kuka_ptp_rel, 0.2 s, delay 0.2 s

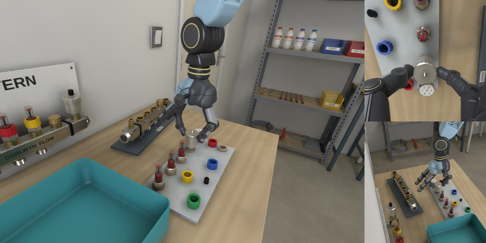R joints 3 39 -4 114 5 27 -13, 651 -68 75, 0 -1 -100, 100 4 0, 40, tips 0 -33 176, 30 115 165, 0 30 177, -30 118 162. Torso joints 622. Camera 383 385 378, 50 -74 -45, -80 -59 7

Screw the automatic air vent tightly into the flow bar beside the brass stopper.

PTP_REL {A1 -0.05, A2 -0.21, A3 -0.04, A4 0.02, A5 -0.02, A6 0.19, A7 0.03}
GRIP(24.8)
SET_index({index_x 0.0, index_y -1.8, index_z 0.7})
SET_ring({ring_x 0.0, ring_y -4.7, ring_z 2.5})
